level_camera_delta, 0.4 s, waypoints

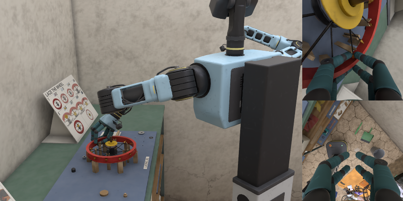R 402 351 1558, 0 100 0, 80 0 59, 13, tips 19 -14 131, 19 15 131, -19 15 131, -19 -14 131. L -261 599 1323, -59 73 -35, -59 -68 -44, 3, tips 18 10 130, 19 -8 130, -19 -8 130, -19 7 129. Base. Camera 683, -1 30 95, 100 2 0

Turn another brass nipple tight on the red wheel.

R500500500500500500500t500501500i500500500m500499500 L500501500503499498497t500494498i500509496m500507496r500493497 B500500500
